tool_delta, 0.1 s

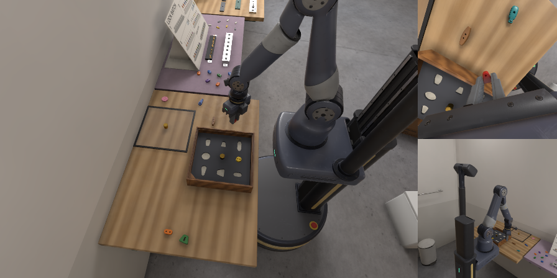R 113 786 637, 1 100 1, 74 -1 67, 18. Base. Camera 871, 1 83 56, 100 -1 0

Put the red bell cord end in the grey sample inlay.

R487465500501500536494 B500500500
